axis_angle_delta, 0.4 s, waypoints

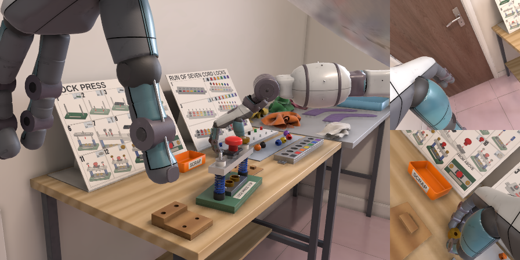R 842 -458 20, 0 0 -100, 97 26 0, 20, tips 22 38 153, 34 78 154, 9 79 154. L 598 428 306, 0 0 -100, -100 0 0, 119, tips 22 14 152, 30 -130 154, 6 -130 154. Base. Camera 396 625 387, 45 -86 -24, -88 -47 2

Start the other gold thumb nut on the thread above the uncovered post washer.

right position: -0.1 0.5 3.2; rotation: 0.00 0.01 1.00 2.5; gripper: 0.6; thumb: 0.1 1.1 -0.3; index: -0.1 -0.5 -0.1; middle: 0.0 -0.6 -0.2
left position: 0.0 0.0 0.0
base: 0.0 0.0 0.0
